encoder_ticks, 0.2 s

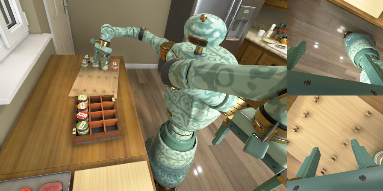R joints 88 87 -68 107 -112 91 -37, 488 -441 129, 33 19 -92, 50 -86 1, 62. L joints 126 -14 64 102 -3 149 18, 348 452 338, 0 0 -100, 0 -100 0, 110. Torso joints 243. Base. Camera 651 509 649, -39 -68 -63, -91 40 13
3052,3036,1274,3267,778,3078,1628,62,3482,1892,2774,3210,2008,3747,2252,110,243,0,0,2048

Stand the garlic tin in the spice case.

3032,3118,1275,3236,833,3063,1539,62,3482,1892,2774,3210,2009,3746,2252,110,243,0,0,2048
